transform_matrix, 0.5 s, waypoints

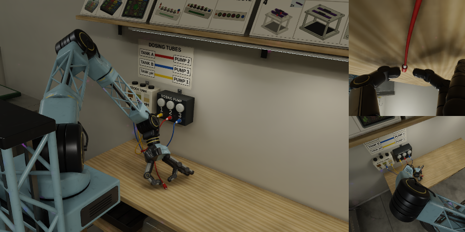R 592 -1 838, -26 -56 -78, 82 -55 12, 27, tips 0 -27 158, 30 124 158, 0 24 160, -30 122 159. Base. Camera -405 -651 1632, 79 49 -37, 54 -84 5
matrix: 0.503 0.823 -0.263 0.592 0.613 -0.555 -0.562 -0.001 -0.609 0.122 -0.784 0.838; gripper: 0.027; thumb: 0.000 -0.027 0.158; index: 0.030 0.124 0.158; middle: 0.000 0.024 0.160; ring: -0.030 0.122 0.159
base: 0.000 0.000 0.000

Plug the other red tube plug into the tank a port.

matrix: 0.503 0.824 -0.262 0.592 0.614 -0.554 -0.562 -0.001 -0.608 0.122 -0.785 0.825; index: 0.030 0.125 0.157; ring: -0.030 0.126 0.156
